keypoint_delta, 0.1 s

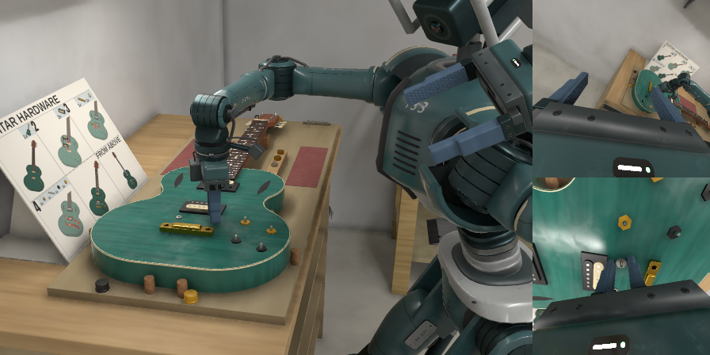R -100 527 1053, 0 100 0, 21 0 -98, 22. L 183 205 644, -88 46 8, -4 -24 97, 110. Base. Camera 616, 0 39 92, 100 -1 0

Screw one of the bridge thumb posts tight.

R500500500482500492517500509 L500500500 B500500500
